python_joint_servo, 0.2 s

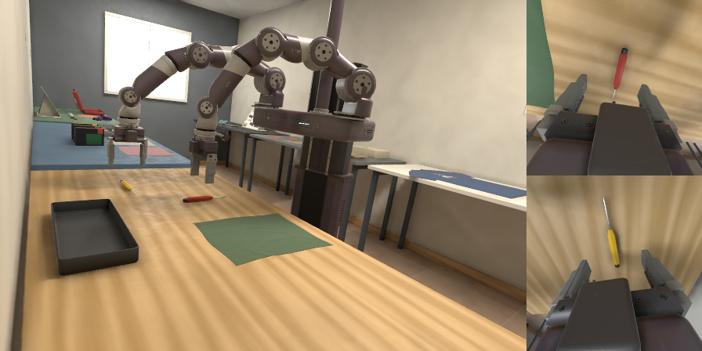R joints 19 67 17 51 0 45 -100, 561 -361 899, 1 0 -100, 99 -16 1, 94. L joints -41 60 16 72 -1 32 32, 422 -121 895, 0 0 -100, -17 -99 0, 94. Torso joints 823. Base. Camera 1053 687 1145, -74 -64 -22, -67 74 12
right.servo_j([0.330, 1.177, 0.290, 0.883, 0.001, 0.782, -1.737])
right.gripper.move(0.094)
left.servo_j([-0.711, 1.050, 0.272, 1.261, -0.009, 0.554, 0.553])
left.gripper.move(0.094)
torso.move(0.823)
base.move(0.000, 0.000, 0.000)

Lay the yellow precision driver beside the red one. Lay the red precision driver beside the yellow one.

right.servo_j([0.330, 1.174, 0.291, 0.886, 0.001, 0.781, -1.737])
left.servo_j([-0.709, 1.045, 0.273, 1.265, -0.009, 0.554, 0.551])
